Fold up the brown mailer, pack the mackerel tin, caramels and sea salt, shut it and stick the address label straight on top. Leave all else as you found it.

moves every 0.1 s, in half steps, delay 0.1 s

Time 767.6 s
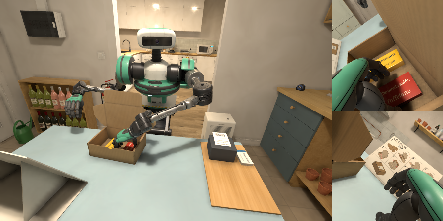C525 R378600446512586451520449416047t515516624i521578625m504578626r487578622l472581609e401599559 L456616408501598519596504474060t516488625i521415626m504412625r487408622l472407608e548552431

L525422480e518460501
L551432467500498500500
L580458461i500498500m500499500
L602482459498498499500t500501500
L612494460496498499500e570496518
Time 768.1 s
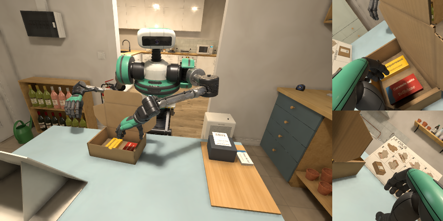C525 R378600446512586451520449416047t515516624i521578625m504578626r487578622l472581609e401598559 L469599400501598518597504475074t515498624i521409625m504408625r487408622l472407608e559546433

L614494467496494501500e574492524
L615494478496480499500e587490536
L617496491497464497500e602490551
L618498502497454497500e607488567
L619498506497450497500e602488578
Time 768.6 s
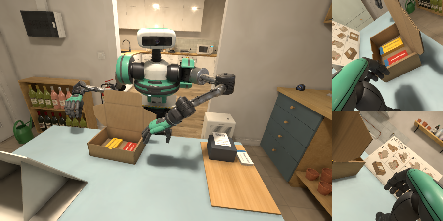C525 R378600446512586451520449416047t515516624i521578625m504578626r487578622l472581609e401599559 L500598394499599514600502494074t515498624i521409625m504408625r487408622l472407608e584543445

L619496506497448497500
L619498508497446497500
L617496507497446497500
L617498507497448495500
L619498508497448495500
